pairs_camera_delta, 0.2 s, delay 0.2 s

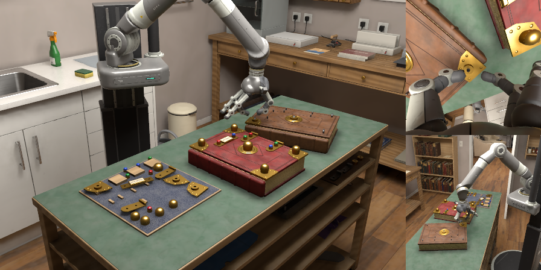R 213 -87 1758, -3 91 42, -97 7 -22, 31, tips 0 -29 158, 30 124 158, 0 26 160, -30 124 157. Base. Camera 1616, 0 -91 -42

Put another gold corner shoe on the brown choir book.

position x=-69 y=+10 z=-58 rotation rx=-0.1 ry=-7.9 rz=-3.9 grip=+1 thumb thumb_x=+0 thumb_y=+0 thumb_z=+0 index index_x=+0 index_y=+1 index_z=-1 middle middle_x=+0 middle_y=+0 middle_z=+0 ring ring_x=+0 ring_y=+0 ring_z=+1
